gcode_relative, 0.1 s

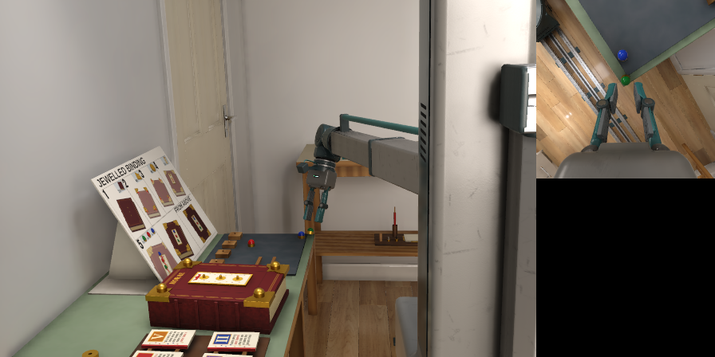R 921 378 51, -33 22 -92, 55 84 0, 27. Camera -597 282 510, 97 14 -22, 13 -99 -5

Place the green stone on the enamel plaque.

G91 G1 X-3.0 Y1.8 Z-7.1 A-0.3 B0.4 C0.5 S26.6
